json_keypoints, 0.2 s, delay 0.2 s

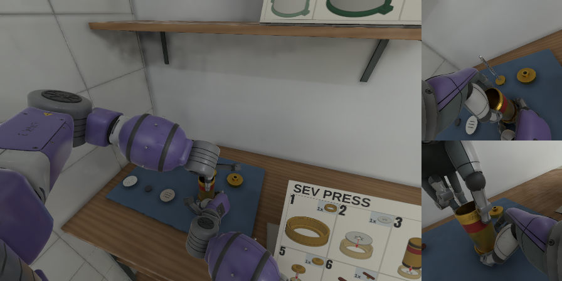R 429 261 28, 35 68 -65, 88 -47 -1, 39, tips 16 9 124, 16 82 125, 6 45 63, -10 44 56. L 434 272 113, 0 0 -100, -79 -61 0, 48, tips 16 -14 125, 23 -77 125, 5 -77 125, -10 -43 56. Base. Camera 108 47 573, 68 43 -59, 54 -84 0
{"right": {"points": [386.7, 180.2, 105.2, 402.8, 275.2, 27.8, 455.1, 247.5, 27.4], "thumb": [15.8, 9.3, 124.5], "index": [15.5, 82.0, 125.4], "middle": [6.0, 44.9, 62.6], "ring": [-10.1, 43.5, 55.8]}, "left": {"points": [434.3, 271.1, 232.8, 407.6, 250.7, 112.8, 461.0, 292.3, 112.9], "thumb": [16.0, -14.0, 124.5], "index": [23.1, -76.9, 125.3], "middle": [5.3, -76.5, 125.2], "ring": [-9.9, -43.3, 55.9]}, "base": [0.0, 0.0, 0.000]}

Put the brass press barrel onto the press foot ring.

{"right": {"points": [386.6, 180.1, 105.1, 409.3, 271.6, 27.6, 448.5, 250.9, 27.3], "thumb": [15.9, 34.8, 121.0], "index": [17.5, 57.0, 121.4], "ring": [-10.0, 43.1, 55.8]}, "left": {"points": [434.1, 270.6, 232.6, 407.4, 276.7, 112.8, 459.3, 265.5, 112.4], "thumb": [18.0, -47.3, 116.5], "index": [22.0, -62.2, 122.4], "middle": [5.6, -57.8, 119.2]}}
